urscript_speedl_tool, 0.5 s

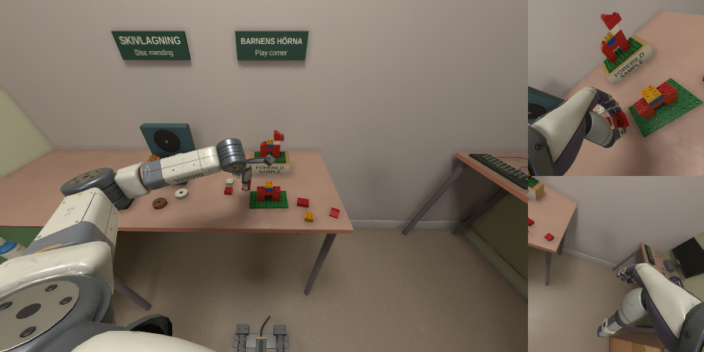R 488 230 85, 0 100 0, 40 0 92, 96, tips 15 -12 123, 21 106 124, 4 106 125, -13 107 122, -28 104 102. L -67 448 500, 0 100 -1, -3 -1 -100, 25, tips 16 -28 124, 24 -68 125, 7 -68 125, -10 -42 56, -22 -42 51. Base. Head 23 39. Camera 554, 0 63 78, 100 0 0

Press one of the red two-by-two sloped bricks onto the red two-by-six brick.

speedl(in_tool([0.000, 0.000, 0.000, 0.00, 0.00, 0.00]), a=5) # right
rq_move(0) # right
set_thumb([0.000, 0.000, 0.000]) # right
set_index([0.000, 0.000, 0.000]) # right
set_middle([0.000, 0.000, 0.000]) # right
set_ring([0.000, 0.000, 0.000]) # right
set_little([0.000, 0.000, 0.000]) # right
speedl(in_tool([0.083, -0.032, 0.010, 0.01, 0.00, -0.07]), a=5) # left
rq_move(227) # left
set_thumb([0.000, 0.000, 0.000]) # left
set_index([0.000, 0.000, 0.000]) # left
set_middle([0.000, 0.000, 0.000]) # left
set_ring([0.000, 0.000, 0.000]) # left
set_little([0.000, 0.000, 0.000]) # left
set_base([0.000, 0.000, 0.000])
set_head([0.00, 0.00])
